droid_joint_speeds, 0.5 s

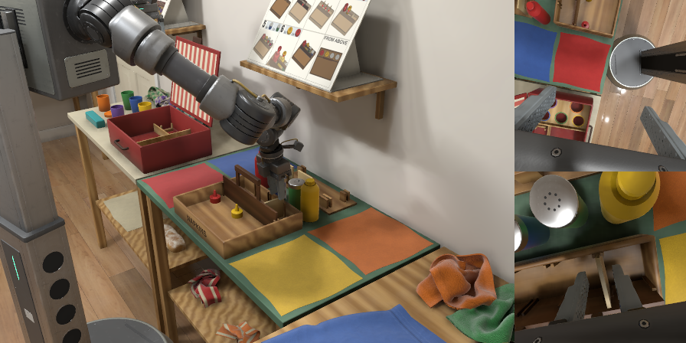R joints 27 52 -44 88 -69 -37 119, 441 -440 97, 12 -4 -99, -29 -96 0, 32. L joints 128 8 -110 124 -46 22 -78, 371 16 494, -5 -17 -98, -95 30 0, 110. Torso joints 940. Base. Camera -640 -1296 842, 68 59 -44, 64 -77 -3

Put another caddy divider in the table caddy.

[0.01, 0.02, 0.02, 0.04, -0.06, 0.00, 0.05, 0.71, 0.00, 0.00, 0.00, 0.00, 0.00, 0.00, 0.00, 0.00, 0.000, 0.000, 0.000, 0.000]
